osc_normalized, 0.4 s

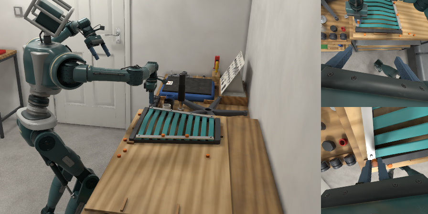R 552 -201 894, -1 -1 -100, -71 -70 1, 17. L 323 -36 1160, 26 -54 -80, -86 -51 7, 110. Base. Camera -542 -1752 1641, 55 74 -38, 81 -59 3

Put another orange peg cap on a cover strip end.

[0.020, 0.028, 0.002, 0.001, -0.004, 0.007, 1.00, 0.000, 0.000, 0.000, 0.000, 0.000, 0.000, -1.00, 0.000, 0.000, 0.000]
